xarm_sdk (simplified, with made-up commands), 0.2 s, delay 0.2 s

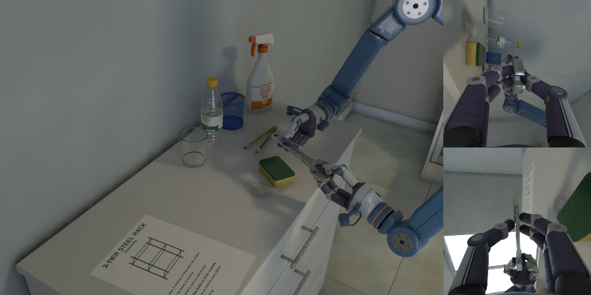R 717 -277 989, 81 57 -14, -7 -15 -99, 7, tips 0 -12 145, 12 12 146, -12 11 147. L 663 -151 975, 48 -86 19, 3 24 97, 8, tips 0 12 145, 12 -13 146, -12 -13 146. Camera 1108 636 1623, -19 -81 -56, -98 22 2
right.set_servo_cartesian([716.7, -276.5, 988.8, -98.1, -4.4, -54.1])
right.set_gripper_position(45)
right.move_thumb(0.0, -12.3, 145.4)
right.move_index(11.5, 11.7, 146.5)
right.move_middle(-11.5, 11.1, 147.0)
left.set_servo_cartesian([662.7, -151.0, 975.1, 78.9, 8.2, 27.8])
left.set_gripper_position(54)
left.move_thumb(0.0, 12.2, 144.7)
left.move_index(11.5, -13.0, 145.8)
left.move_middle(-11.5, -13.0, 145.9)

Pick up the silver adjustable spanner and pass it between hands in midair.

right.set_servo_cartesian([716.5, -276.4, 988.9, -98.1, -4.4, -54.1])
right.set_gripper_position(0)
right.move_thumb(0.0, 2.7, 139.1)
right.move_index(11.5, 0.2, 142.2)
right.move_middle(-11.5, -2.0, 141.7)
left.set_servo_cartesian([662.6, -151.1, 975.8, 78.6, 8.2, 27.7])
left.set_gripper_position(0)
left.move_thumb(0.0, -11.2, 131.0)
left.move_index(11.5, 6.7, 137.2)
left.move_middle(-11.5, 6.8, 137.2)
